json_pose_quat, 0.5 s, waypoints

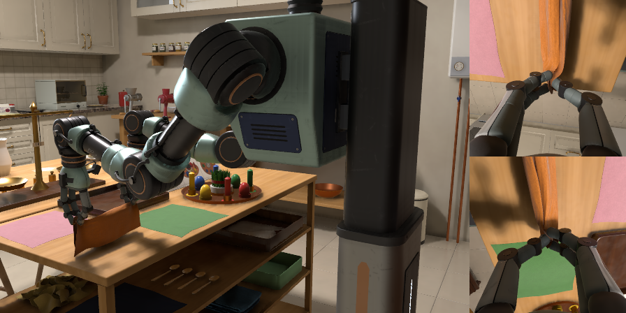R 646 -103 861, 12 7 -99, 99 0 12, 0, tips 0 -5 142, 12 6 145, -12 7 144. L 645 95 860, 12 -7 -99, -99 -1 -12, 0, tips 0 14 145, 12 0 147, -12 -3 146. Base. Camera -322 814 1226, 54 -82 -18, -84 -55 0
{"right": {"position": [0.646, -0.103, 0.861], "rotation": [0.017, 0.703, 0.708, 0.067], "gripper": 0.000, "thumb": [0.000, -0.005, 0.142], "index": [0.012, 0.006, 0.145], "middle": [-0.012, 0.007, 0.144]}, "left": {"position": [0.645, 0.095, 0.860], "rotation": [0.017, -0.706, 0.705, -0.068], "gripper": 0.000, "thumb": [0.000, 0.014, 0.145], "index": [0.012, 0.000, 0.147], "middle": [-0.012, -0.003, 0.146]}, "base": [0.000, 0.000, 0.000]}

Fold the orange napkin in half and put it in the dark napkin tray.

{"right": {"position": [0.682, -0.102, 0.893], "rotation": [0.068, 0.693, 0.707, 0.121], "thumb": [0.000, 0.011, 0.133], "index": [0.012, -0.008, 0.138], "middle": [-0.012, -0.005, 0.138]}, "left": {"position": [0.680, 0.096, 0.892], "rotation": [0.069, -0.699, 0.701, -0.123], "thumb": [0.000, -0.010, 0.133], "index": [0.012, 0.019, 0.136], "middle": [-0.012, 0.013, 0.137]}}
